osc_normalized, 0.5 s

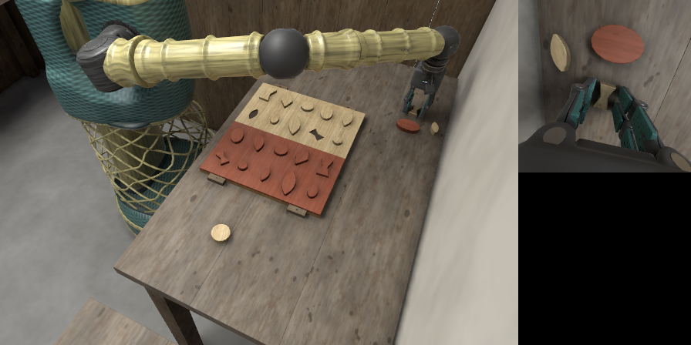R 944 84 26, 1 -1 -100, -97 25 -1, 40. Base. Camera 754 -955 852, -19 59 -78, 95 31 0

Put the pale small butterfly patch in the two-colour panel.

[0.002, -0.002, -0.010, 0.000, 0.000, 0.000, 1.00, 0.000, 0.000, 0.000]
